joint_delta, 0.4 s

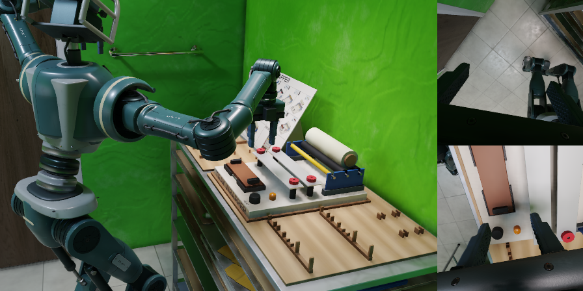R joints 91 94 -69 110 -82 111 -47, 318 -479 181, 0 0 -100, 89 -45 0, 56. L joints 2 134 10 95 135 -96 10, 357 412 328, 0 0 -100, 0 -100 0, 110. Torso joints 360. Base. Camera -660 -1153 640, 70 60 -37, 66 -75 3

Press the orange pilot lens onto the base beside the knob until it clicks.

R498491501503503498512524 B500500500
